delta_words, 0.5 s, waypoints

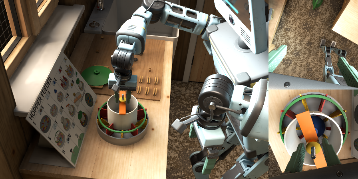R -16 918 957, 0 100 -1, -100 0 7, 37. L 201 684 521, 0 100 0, -15 0 99, 110. Base. Camera 1082, 2 67 74, 100 -4 0

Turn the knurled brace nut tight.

R right 0 ccw 36 L right 0 B500500500
